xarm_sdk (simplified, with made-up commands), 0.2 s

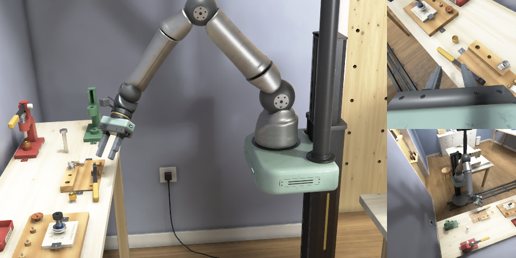R 609 68 103, 40 56 -73, 78 -63 -5, 42. Base. Camera 434 1587 794, -7 -92 -38, -100 9 -4
arm.set_servo_cartesian([609.0, 68.0, 103.5, -175.7, -43.1, 48.3])
arm.set_gripper_position(323)
base.move(0.0, 0.0, 0.0)

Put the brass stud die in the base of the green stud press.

arm.set_servo_cartesian([646.6, 102.4, 82.1, -177.9, -46.1, 52.9])
base.move(0.0, 0.1, 0.0)
